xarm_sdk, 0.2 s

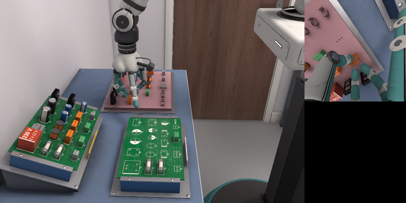R 584 -12 44, 0 4 -100, 100 0 0, 22, tips 0 -19 146, 109 -35 133, 12 16 147, -11 15 147, -108 -35 133. Base. Camera 454 846 516, 5 -86 -51, -100 -5 -1
arm.set_servo_cartesian([583.7, -12.2, 44.4, -180.0, -2.4, 90.2])
arm.set_gripper_position(119)
arm.move_thumb(0.0, -18.7, 146.3)
arm.move_index(108.7, -35.2, 133.0)
arm.move_middle(11.6, 15.8, 146.9)
arm.move_ring(-11.2, 15.3, 146.7)
arm.move_little(-108.3, -35.2, 133.3)
base.move(0.0, 0.0, 0.0)

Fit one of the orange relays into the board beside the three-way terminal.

arm.set_servo_cartesian([583.5, -12.2, 34.5, -180.0, -2.4, 90.2])
arm.set_gripper_position(118)
arm.move_index(112.5, -36.4, 129.2)
arm.move_middle(12.1, 16.3, 146.7)
arm.move_ring(-11.8, 15.6, 146.3)
arm.move_little(-112.2, -36.3, 129.4)
base.move(-0.1, -0.2, 0.0)
